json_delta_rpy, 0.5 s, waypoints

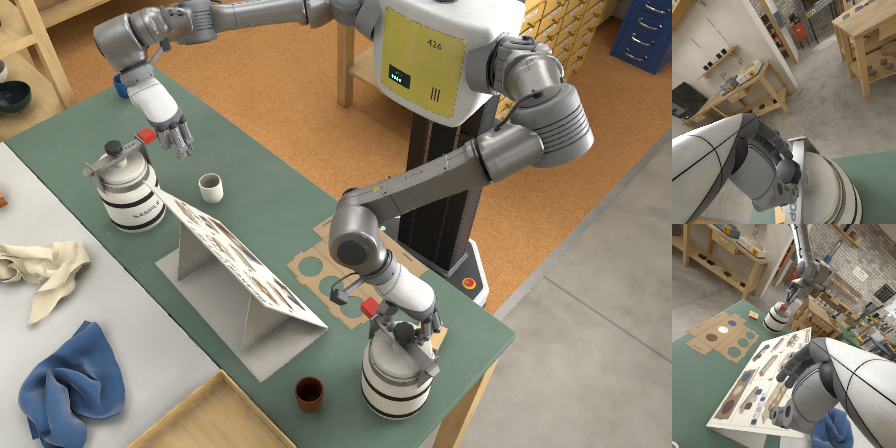R 650 -243 1184, 0 1 -100, 18 98 1, 35, tips 14 26 134, 25 77 136, 7 76 136, -11 43 71. L 653 363 1103, 0 0 -100, 36 -93 0, 32, tips 14 -23 134, 26 -71 136, 7 -72 135, -11 -44 65. Base. Camera 1134 614 2046, -48 -42 -77, -65 76 0

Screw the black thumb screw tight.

{"right": {"position": {"x": -0.1, "y": -0.2, "z": 0.0}, "thumb": {"thumb_x": -0.2, "thumb_y": 0.0, "thumb_z": 0.0}, "index": {"index_x": 0.8, "index_y": 0.7, "index_z": 0.0}, "ring": {"ring_x": 0.0, "ring_y": 0.3, "ring_z": -0.5}}, "left": {"position": {"x": 0.8, "y": 0.7, "z": 0.0}, "rotation": {"roll": 0.0, "pitch": 0.1, "yaw": -8.2}, "grip": 0.16, "thumb": {"thumb_x": 1.0, "thumb_y": -13.3, "thumb_z": -2.9}, "index": {"index_x": -1.2, "index_y": 6.8, "index_z": -1.8}, "middle": {"middle_x": -0.1, "middle_y": 5.0, "middle_z": -2.0}, "ring": {"ring_x": 0.0, "ring_y": -2.6, "ring_z": -3.9}}}
